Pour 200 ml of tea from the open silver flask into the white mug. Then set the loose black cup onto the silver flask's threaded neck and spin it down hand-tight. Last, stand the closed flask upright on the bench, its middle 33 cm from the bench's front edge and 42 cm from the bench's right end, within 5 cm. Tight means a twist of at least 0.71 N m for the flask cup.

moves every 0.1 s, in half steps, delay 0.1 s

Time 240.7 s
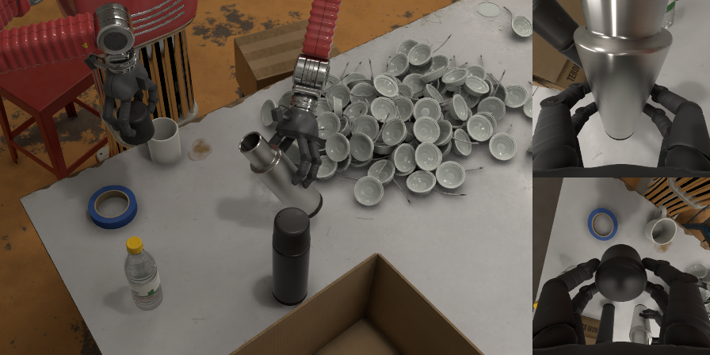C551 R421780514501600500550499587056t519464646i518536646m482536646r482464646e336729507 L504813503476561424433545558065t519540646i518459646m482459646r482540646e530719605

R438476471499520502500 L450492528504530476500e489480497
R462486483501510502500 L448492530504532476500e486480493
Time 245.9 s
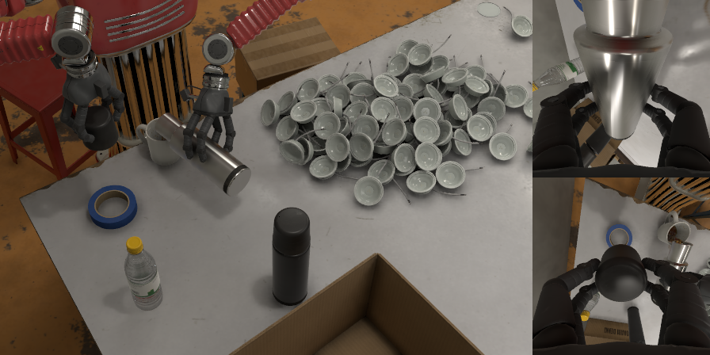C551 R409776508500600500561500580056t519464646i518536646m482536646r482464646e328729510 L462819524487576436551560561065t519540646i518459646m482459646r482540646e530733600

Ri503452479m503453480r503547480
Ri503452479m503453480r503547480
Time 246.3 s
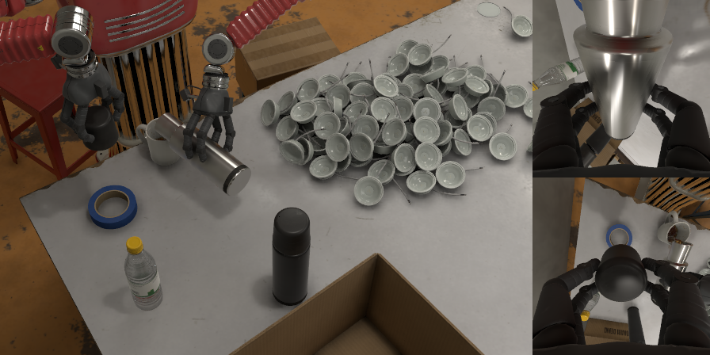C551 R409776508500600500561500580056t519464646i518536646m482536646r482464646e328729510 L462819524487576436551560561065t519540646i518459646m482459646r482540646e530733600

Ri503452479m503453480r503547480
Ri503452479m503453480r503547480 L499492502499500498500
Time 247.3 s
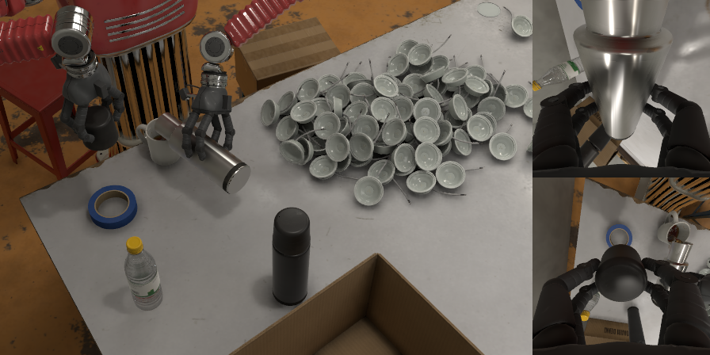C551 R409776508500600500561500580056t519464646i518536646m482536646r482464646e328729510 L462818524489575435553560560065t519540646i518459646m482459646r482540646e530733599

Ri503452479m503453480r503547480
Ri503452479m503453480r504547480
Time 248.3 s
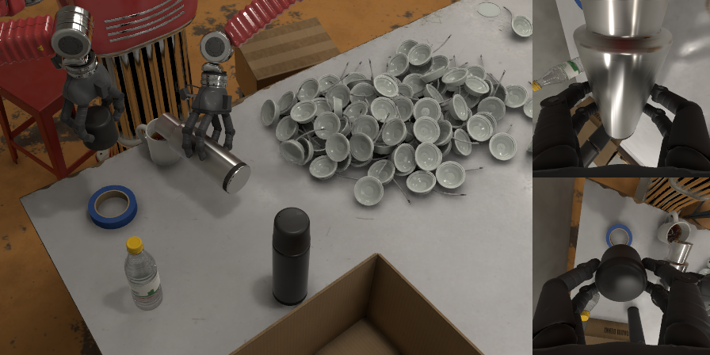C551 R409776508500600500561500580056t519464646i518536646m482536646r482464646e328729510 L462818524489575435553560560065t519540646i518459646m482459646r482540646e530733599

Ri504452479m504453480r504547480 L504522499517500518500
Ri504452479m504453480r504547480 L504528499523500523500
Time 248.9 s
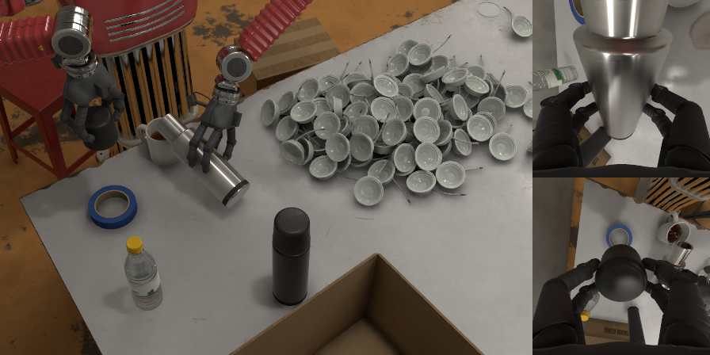C551 R409776508500600500561500580056t519464646i518536646m482536646r482464646e328729510 L462827524470583453538556573065t519540646i518459646m482459646r482540646e527728598

Ri504452479m504453480r504547480 L497484505514500515500e477460492
Ri504452479m504453480r504547480 L499480498511494520500e503496505
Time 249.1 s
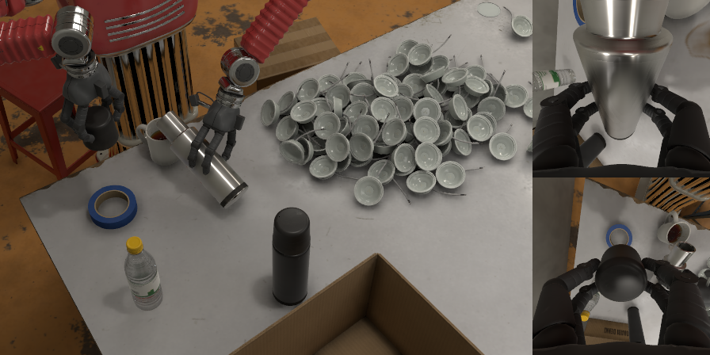C551 R409776508500600500561500580056t519464646i518536646m482536646r482464646e328729510 L461826525465583457535554576065t519540646i518459646m482459646r482540646e524723597

Rt498534488i504452479m504453480r504547481 L500480494509486525500e535536524
Ri504452479m504453480r504547481 L502480491505480528500e548560533
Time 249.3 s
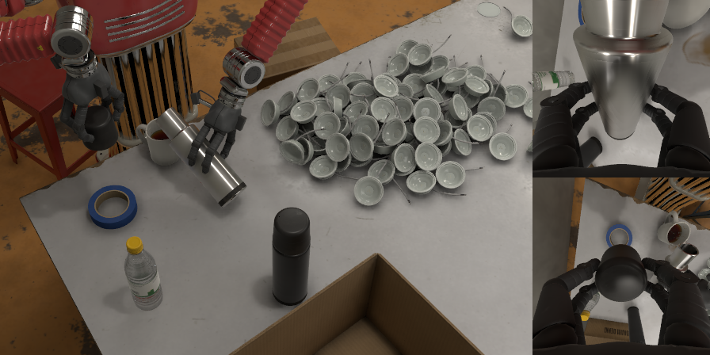C551 R409776508500600500561500580056t519464646i518536646m482536646r482464646e328729510 L461825524460582459529554579065t519540646i518459646m482459646r482540646e527726599

Ri504452479m504453480r504547481 L501482489506478529500e546566533
Ri504452479m504452480r504547481 L499484490508478531500e537562531
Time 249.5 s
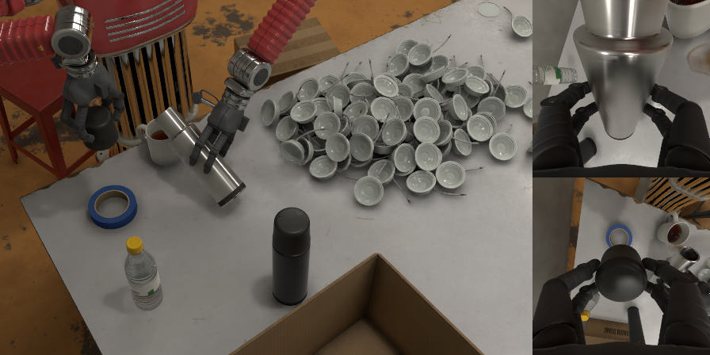C551 R409776508500600500561500580056t518464646i518536646m482536646r482464646e328730510 L461823523455578458517555582065t519540646i518459646m482459646r482540646e532733602

R499496502i504452479m504452480r504547481 L500486492508478531500e528556526
R505492505499492498500i504452479m504452480r504547481 L501484489508480531500
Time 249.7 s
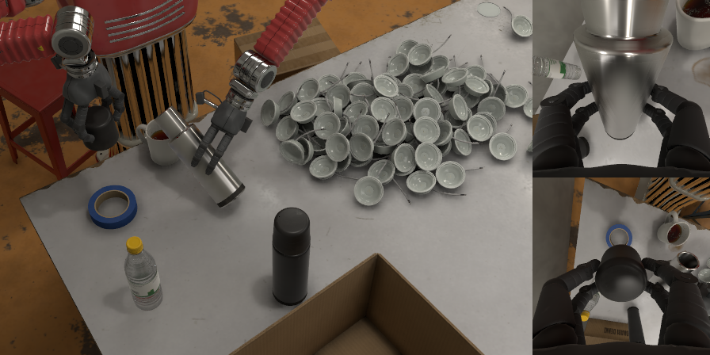C551 R409776508500600500561500580056t518464646i518536646m482536646r482464646e328729510 L461822521449574457505553585065t519540646i518459646m482459646r482540646e535739605

R515490508500482500500i504452479m504452480r504547481 L500490492508482531500
R530482513500462500500i504452479m504452480r504547481 L501488487508482531500
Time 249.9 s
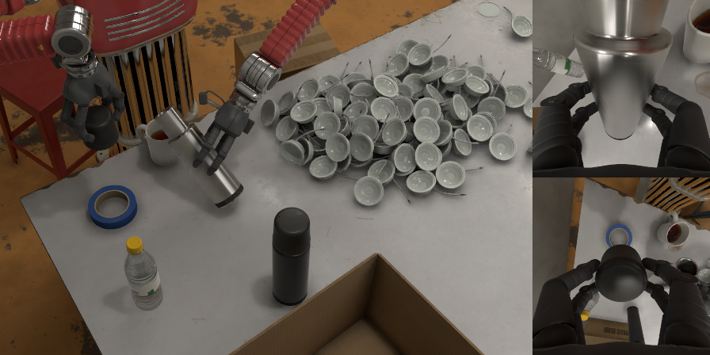C551 R410776509500600500557500582056t518464646i518536646m482536646r482464646e329729510 L461821520444570455492550586065t519540646i518459646m482459646r482540646e537745608

R544476519500442500500i504452479m504452480r504547481 L501488489510482530500
R551472521500426500500i504452479m504452480r504547481 L501490489512482530500e510566522
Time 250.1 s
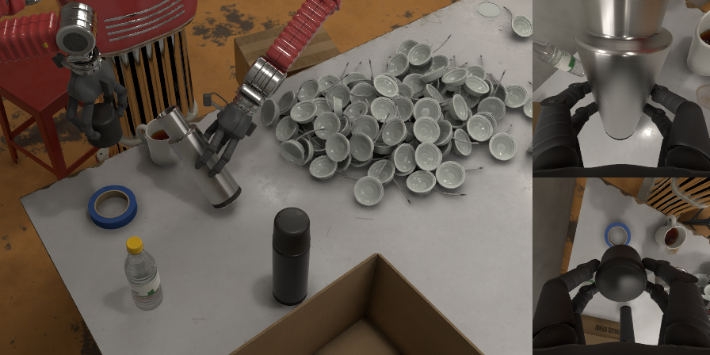C551 R414774510500600500544500590056t518464646i518536646m482536646r482464646e334728508 L461820519440565453481545587065t519540646i518459646m482459646r482540646e539751610

R556470522500414500500i504452479m504452480r504547481 L501492489512484530500
R558472522500408500500i504452479m504452480r504547481e563488487 L501494487513484532500
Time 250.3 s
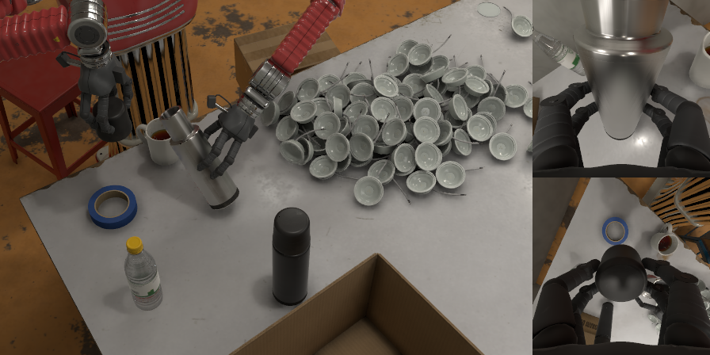C551 R419771512500600500517500598056t518464646i518536646m482536646r482464646e341727507 L461820517436560452471539588065t519540646i518459646m482459646r482540646e539758612

R556476522499408498500i504452479m504452480r504547481e560488490 L501492487513486532500e497570519
R554480523499408498500i504452479m504452480r504547481e560492492 L499496488513486532500e492572517
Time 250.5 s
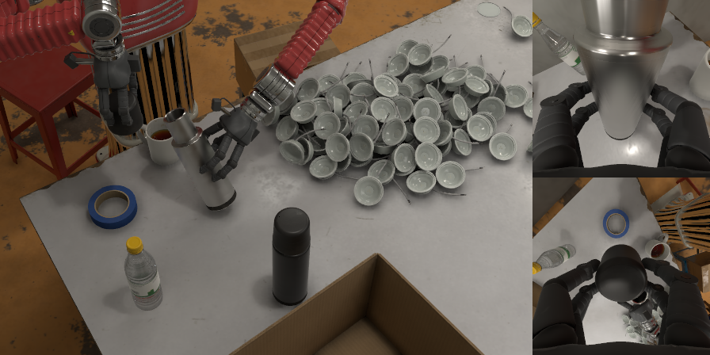C551 R425769514499600500484500599056t518464646i518536646m482536646r482464646e347725506 L461819516432555451462531587065t519540646i518459646m482459646r482540646e539765614

R556482522499410498500i504452479m504452480r504547481e562498492 L499498488515486531500e487570512
R558486524500410500500i504452479m504452480r504547481e564500493 L498498484515488533500e484566509
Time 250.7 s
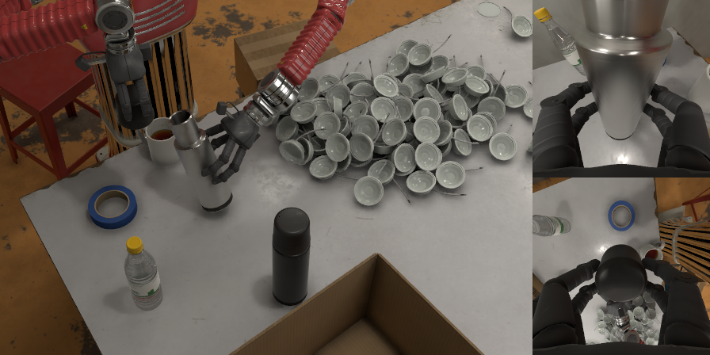C551 R431767516500600500453500588056t518464646i518536646m482536646r482464646e353725505 L461819514428549451455522587065t519540646i518459646m482459646r482540646e538772616

R558488524500410500500i504452479m504452480r504547481e565502497 L498500484515490531500e481558505
R558492524499414498500i504452479m504452480r504547481e562502498 L499502488513492524500
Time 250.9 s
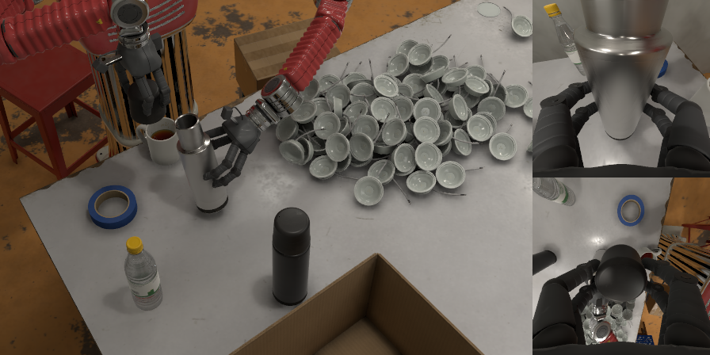C551 R437766519499600500427499569056t518464646i518536646m482536646r482464646e361725505 L461820512425543450450511586065t519540646i518459646m482459646r482540646e536778616

R556494524499424498500i504452479m504452480r504547481 L498500492509494516500
R547498521500440500500i504452479m504452480r504547481 L499498496505496511500
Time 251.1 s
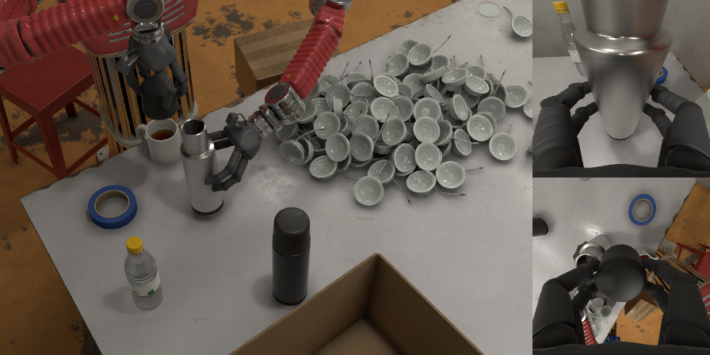C551 R444765521500600500410500543056t518464646i518536646m482536646r482464646e367725505 L461820511423539450447503585065t519540646i518459646m482459646r482540646e534781616

R535500514500460500500i504452479m504452480r504547481
R519500507499478498500i504452479m504452480r504547481
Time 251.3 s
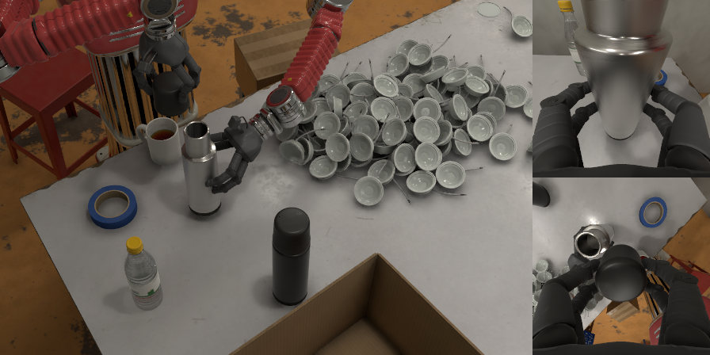C551 R448766523499600500403499525056t518464646i518536646m482536646r482464646e372726505 L461821510422537450446499584065t519540646i518459646m482459646r482540646e534782616

Ri504452479m504452480r504547481
Ri504452479m504452480r504547481
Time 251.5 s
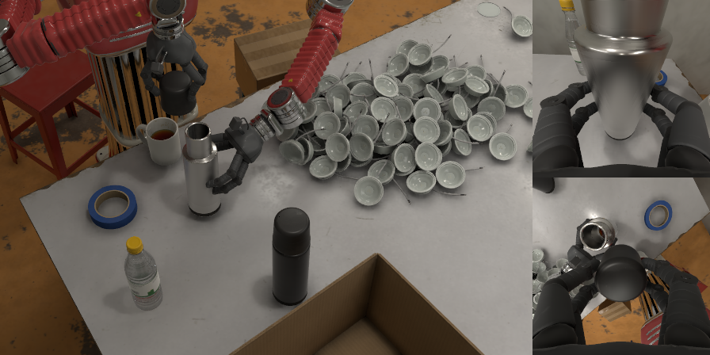C551 R450766523500600500402500519056t518464646i518536646m482536646r482464646e372726505 L461820510422537450446499584065t519540646i518459646m482459646r482540646e534782616

R499496502i504452479m504452480r504547481
Ri504452479m504452480r504547481
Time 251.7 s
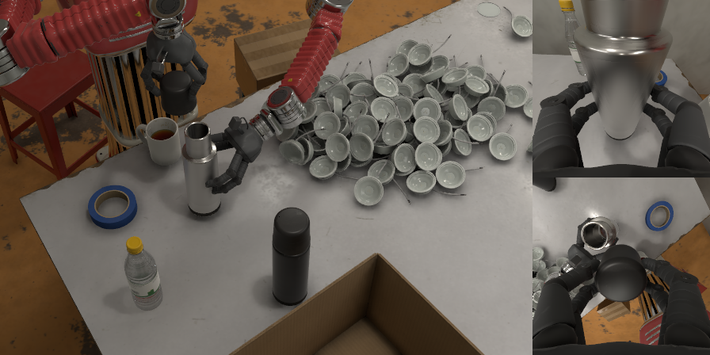C551 R450766523500600500402500519056t518464646i518536646m482536646r482464646e372726505 L461820510422537450446500584065t519540646i518459646m482459646r482540646e534782616

Ri504452479m504452480r504547481
Ri504452479m504452480r504547481
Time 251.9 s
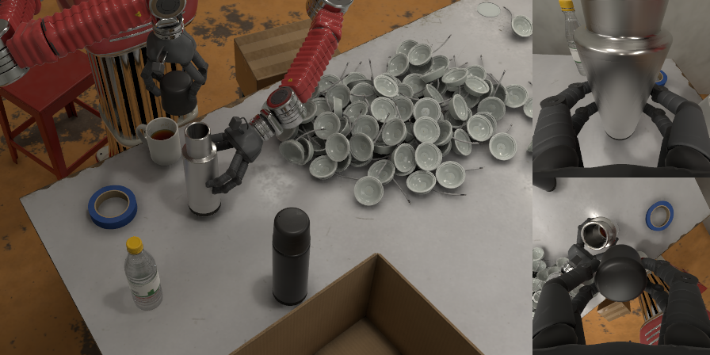C551 R450766523500600500402500519056t518464646i518536646m482536646r482464646e372726505 L461820510422537450446500584065t519540646i518459646m482459646r482540646e534782616

Ri504452479m504452480r504547481
Ri504452479m504452480r504547481
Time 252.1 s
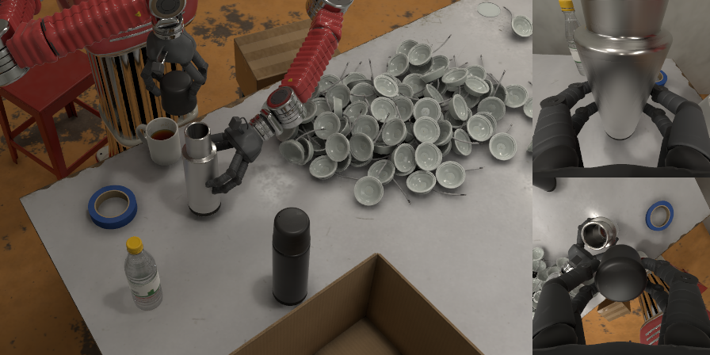C551 R450766523500600500402500519056t518464646i518536646m482536646r482464646e372726505 L461820510422537450446500584065t519540646i518459646m482459646r482540646e534782616

Ri504452479m504452480r504547481
Ri504452479m504452480r504547481
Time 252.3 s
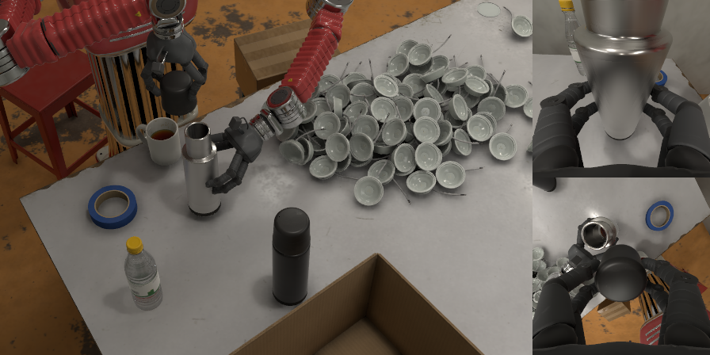C551 R450766523500600500402500519056t518464646i518536646m482536646r482464646e372726505 L461820510422537450446500584065t519540646i518459646m482459646r482540646e534782616

Ri504452479m504452480r504547481
Ri504452479m504452480r504547481
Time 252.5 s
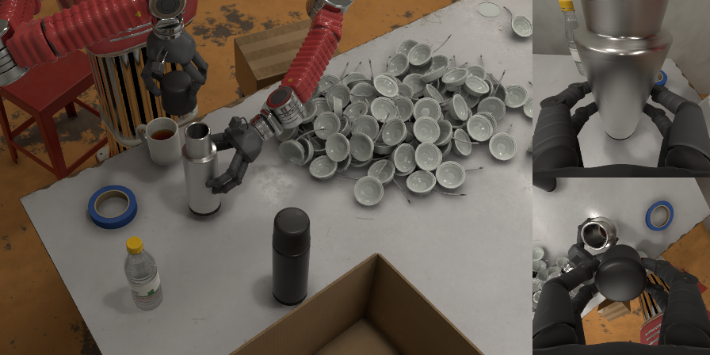C551 R450766523500600500402500519056t518464646i518536646m482536646r482464646e372726505 L461820510422537450446500584065t519540646i518459646m482459646r482540646e534782616

Ri504452479m504452480r504547481
Ri504452479m504452480r504547481 L499494502
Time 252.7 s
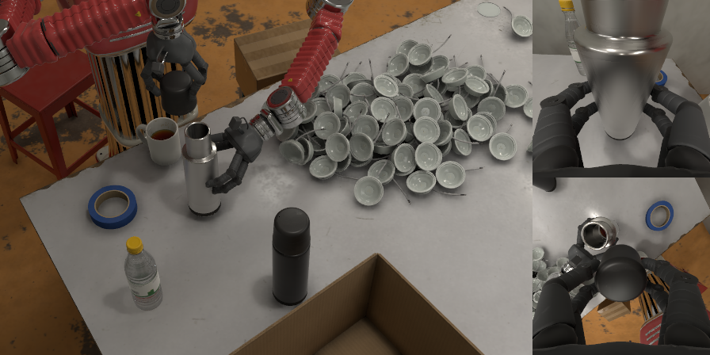C551 R450766523500600500402500519056t518464646i518536646m482536646r482464646e372726505 L461820510422537450446500584065t519540646i518459646m482459646r482540646e534782616

Rt500534488i504452479m504452480r504547481
Ri504452479m504452480r504547481
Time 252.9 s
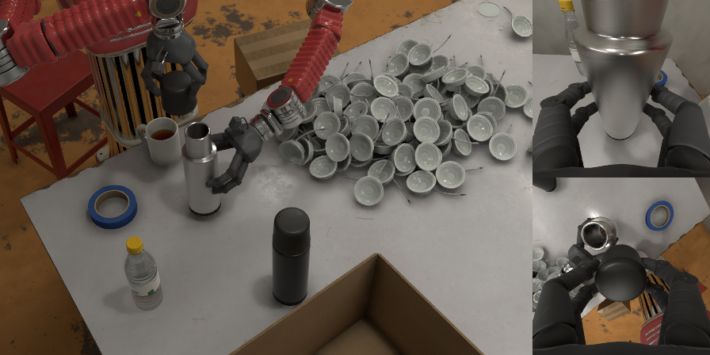C551 R450766523500600500402500519056t518464646i518536646m482536646r482464646e372726505 L461820510422537450446500584065t519540646i518459646m482459646r482540646e534782616

Ri504452479m504452480r504547481
Ri504452479m504453480r504547481
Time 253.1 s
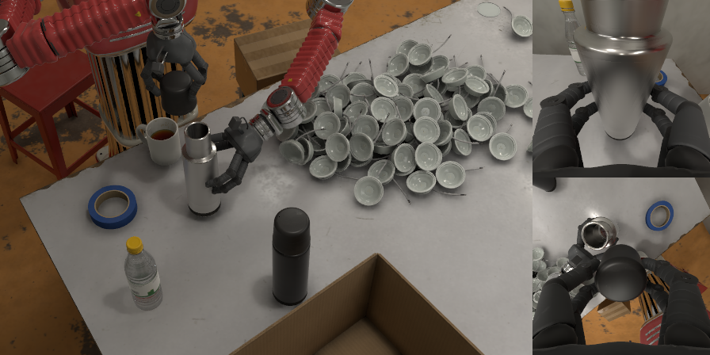C551 R450766523500600500402500519056t519464646i518536646m482536646r482464646e372726505 L461820510422537450446500584065t519540646i518459646m482459646r482540646e534782616

Ri504452479m504453480r504547481
Ri504452479m504453480r504547481
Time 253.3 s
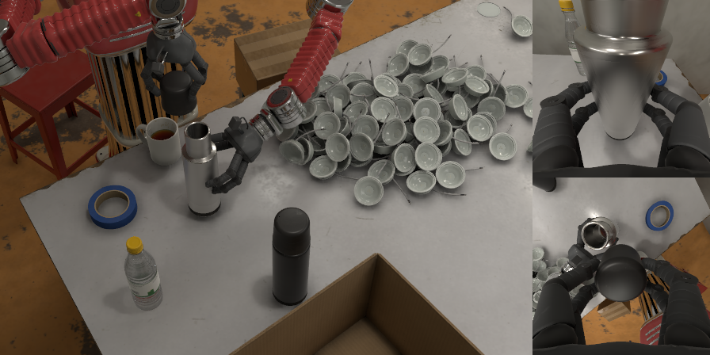C551 R450766523500600500402500519056t519464646i518536646m482536646r482464646e372726505 L461820510422537450446500584065t519540646i518459646m482459646r482540646e534782616

Ri504452479m504453480r504547481
Ri504452479m504453480r504547481
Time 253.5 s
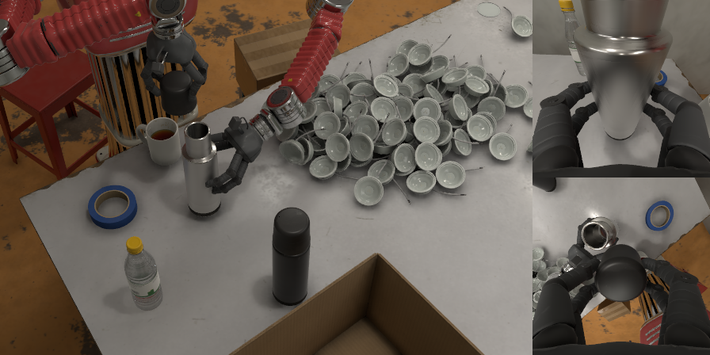C551 R450766523500600500402500519056t519464646i518536646m482536646r482464646e372726505 L461820510422537450446500584065t519540646i518459646m482459646r482540646e534782616

R502496499498498499500i504452479m504453480r504547481
R508498490493496496500i504452479m504453480r504547481
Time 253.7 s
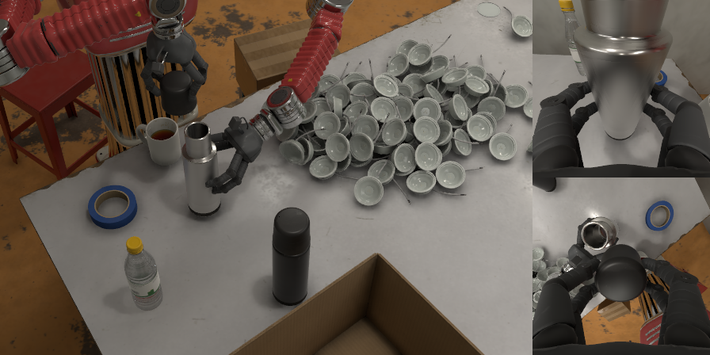C551 R450766523500600500402500519056t519464646i518536646m482536646r482464646e372726505 L461820510422537450446500584065t519540646i518459646m482459646r482540646e534782616

R515500477485496492500i504452479m504453480r504547481
R519504470483496490500i504452479m504453480r504547481
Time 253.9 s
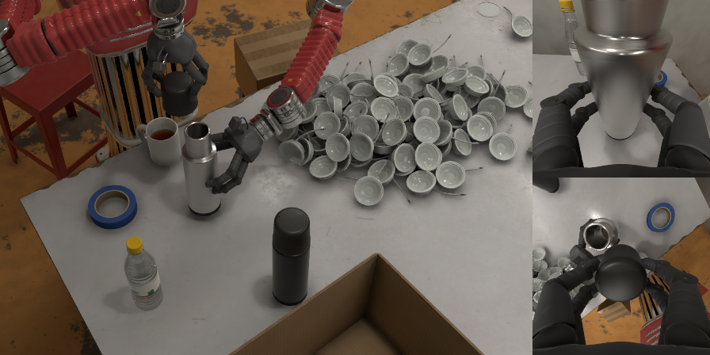C551 R451766522502600497402503517056t519464646i518536646m482536646r482464646e372726505 L461820510422537450446500584065t519540646i518459646m482459646r482540646e534782616

R520508468480494489500i504452479m504453480r504547481
R519514470483494490500i504452479m504453480r504547481
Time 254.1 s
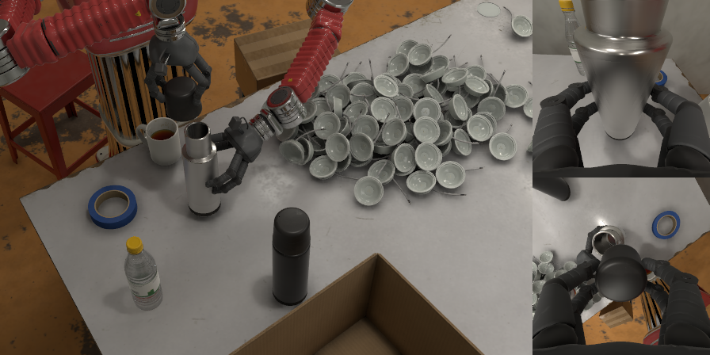C551 R454767518506599491401508515056t519464646i518536646m482536646r482464646e372727505 L461820510422537450446500584065t519540646i518459646m482459646r482540646e534782616

R515516477485494492500i504452479m504453480r504547481
R508514485493494496500i504452479m504453480r504547481e498506499
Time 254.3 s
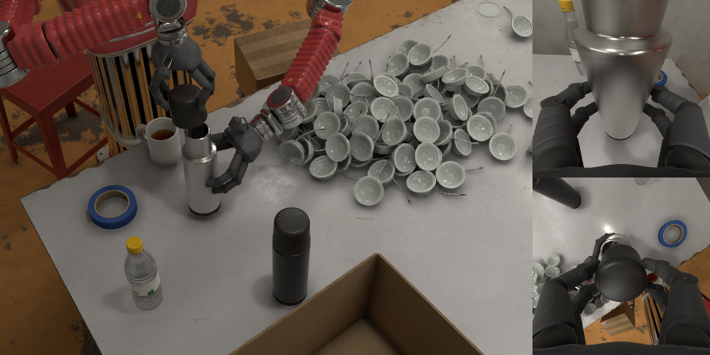C551 R456769515510598485402512513056t519464646i518536646m482536646r482464646e372728505 L461820510422537450446500584065t519540646i518459646m482459646r482540646e534782616

R504512493496494499500i504452479m504453480r504547481e496502499
R503510495498496501500i504452479m504453480r504547481
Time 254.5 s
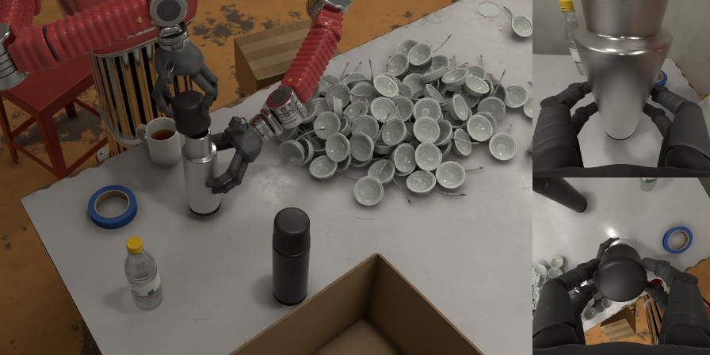C551 R457771513511598483401513510056t519464646i518536646m482536646r482464646e372728505 L461820510422537450446500584065t519540646i518459646m482459646r482540646e534782616

R505508495500496500500i504452479m504453480r504547481
R506506492i504452479m504453480r504547481
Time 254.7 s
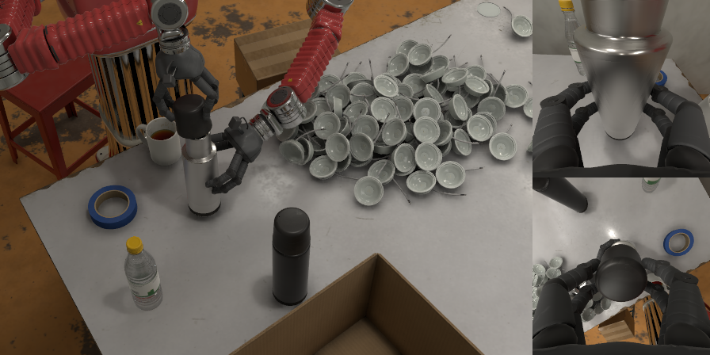C551 R457772512511598483401513509056t519464646i518536646m482536646r482464646e372729505 L461820510422537450446500584065t519540646i518459646m482459646r482540646e534782616

R506502490505498503500i504452479m504453480r504547481
R506502490510500508500i504452479m504453480r504547481
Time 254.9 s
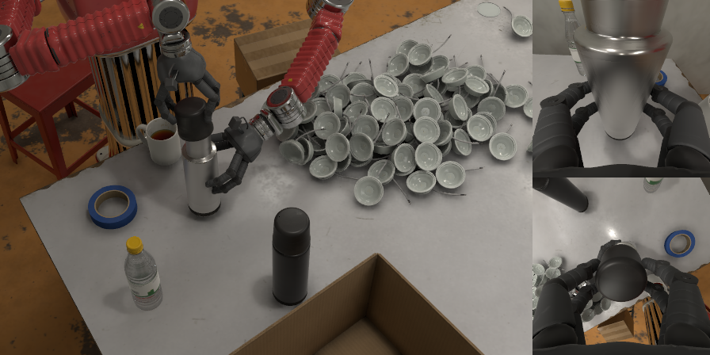C551 R458773511511598483401513508056t519464646i518536646m482536646r482464646e373729505 L461820510422537450446500584065t519540646i518459646m482459646r482540646e534782616

R506502492515500510500i504452479m504453480r504547481
R507504494517500510500i504452479m504453480r504547481
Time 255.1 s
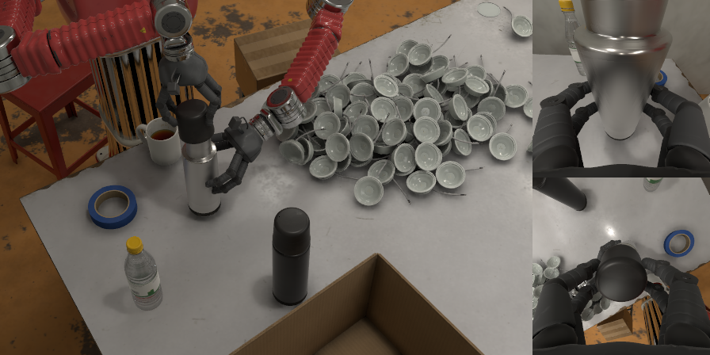C551 R459774510508599488401509508056t519464646i518536646m482536646r482464646e375730505 L461820510422537450446499584065t519540646i518459646m482459646r482540646e534782616

R503506495515500510500i504452479m504453480r504547481
R500508500513500509500i504452479m504453480r504547481
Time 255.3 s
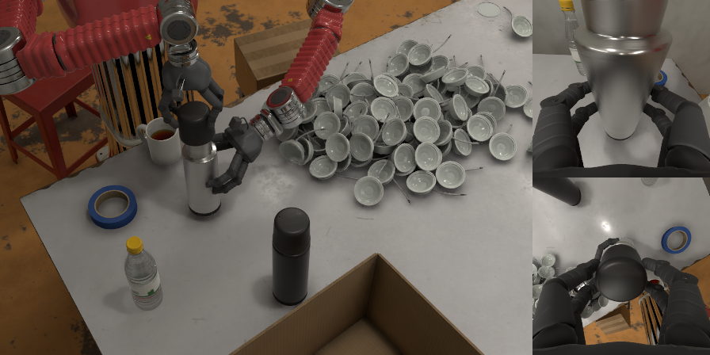C551 R460774509504600495400505508056t519464646i518536646m482536646r482464646e377731505 L461820510422537450446499584065t519540646i518459646m482459646r482540646e534782616

R499508502508500506500i504452479m504453480r504547481
R499502502505500503500i504452479m504453480r504547481
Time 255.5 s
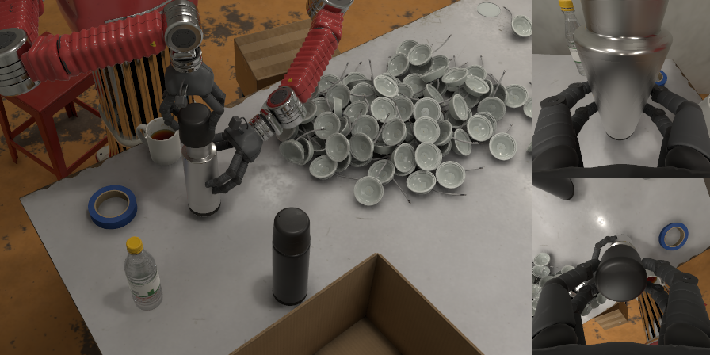C551 R459776509501600499400501509056t519464646i518536646m482536646r482464646e379732505 L461820510422537450446499584065t519540646i518459646m482459646r482540646e534782616

Ri504452479m504453480r504547481
Ri504452479m504453480r504547481 Li501549483m501549482r501451481
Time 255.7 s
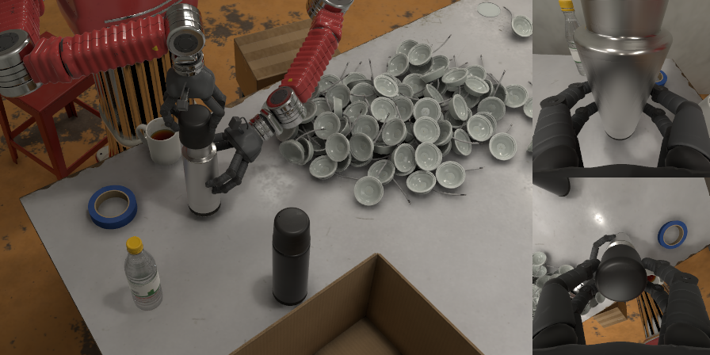C551 R459776509500600500400500509056t519464646i518536646m482536646r482464646e379732505 L461820510422537450446500584065t519540646i518459646m482459646r482540646e534782616

Ri504452479m504453480r504547481 Li501549483m501549482r501451481
R499502502i504452479m504453480r504547481 Li501549483m501549482r501451481
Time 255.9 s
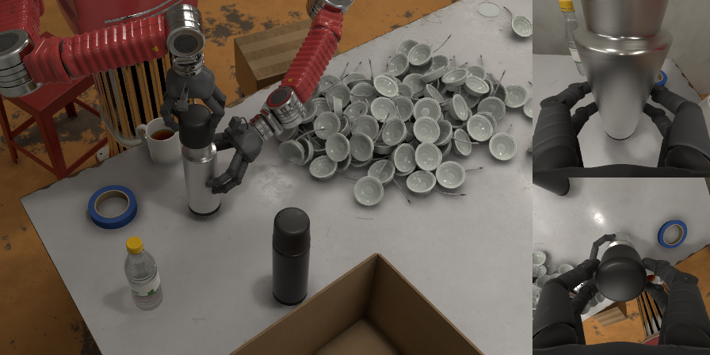C551 R459776509500600500400500509056t519464646i518536646m482536646r482464646e379732505 L461820510422537450446500584065t519540646i518459646m482459646r482540646e534782616

R499512502i504452479m504453480r504547481 Li501549483m501549482r501451481
R499522502i504452479m504453480r504547481 Li501549483m501549482r501451481
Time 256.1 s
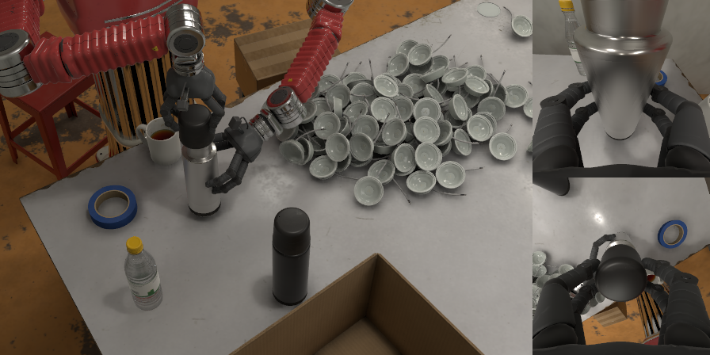C551 R459777509500600500400500509056t519464646i518536646m482536646r482464646e379733505 L461820510422537450446500584065t519540646i518459646m482459646r482540646e534782616

R499528502i504452479m504453480r504547481 Li501549483m501549482r501451481
R499528502i504452479m504453480r504547481 Li501549483m501549482r501451481
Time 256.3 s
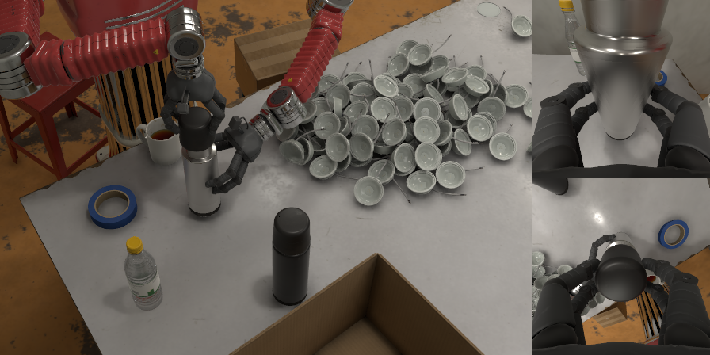C551 R459780509500600500400500508056t519464646i518536646m482536646r482464646e379735505 L461820510422537450446500584065t519540646i518459646m482459646r482540646e534782616

R499526502i504452479m504453480r504547481 Li501549483m501549482r501451481
R499520502i504452479m504453480r504547481e498506499 Li501549483m501549482r501451481
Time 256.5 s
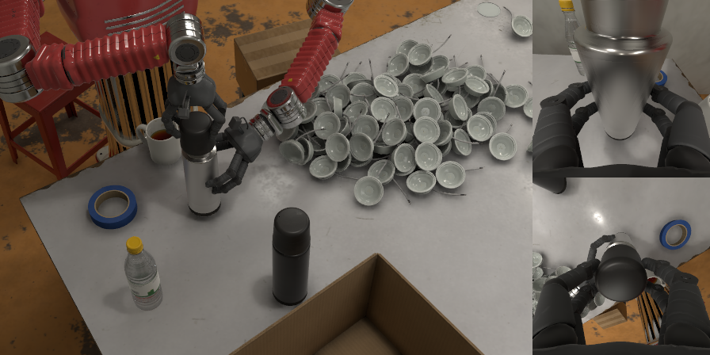C551 R459783509500600500400500509056t519464646i518536646m482536646r482464646e378736504 L461820510422537450446500584065t519540646i518459646m482459646r482540646e534782616

R499512502i504452479m504453480r504547481 Li501549483m501549482r501451481
R499504502500510500500i504452479m504453480r504547481 Li501549483m501549482r501451481
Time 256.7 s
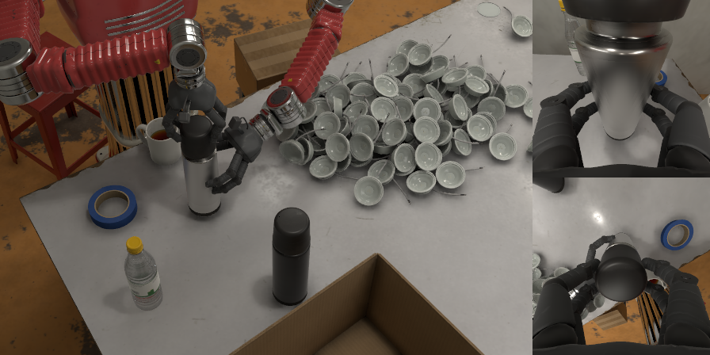C551 R459785509500600500400500509056t519464646i518536646m482536646r482464646e378736504 L461821510422538450446500584065t518540646i518459646m482459646r482540646e534782616

R499502502500536500500i504452479m504453480r505547481 Li501549483m501549482r501451481
R499502502500566500500i504452479m505453480r505547481 L498490501498498501500i501549483m501549482r501451481e497510505
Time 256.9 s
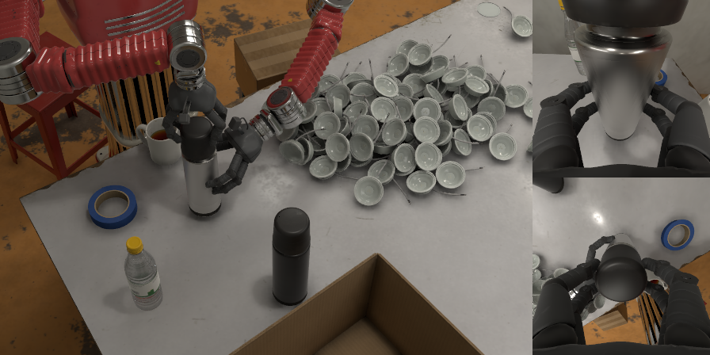C551 R460785509500600500401500514056t519464646i518536646m482536646r482464646e378736504 L461821511422538450446500584065t518540646i518459646m482459646r482540646e534782616

R499502502500594500500i504452479m505453480r505547481 L499490502498496501500i501549483m501549482r501451481e498512509
R497502503500610500500i504452479m505453480r505547481 L499490504498492501500i501549483m501549482r501451481e503508512
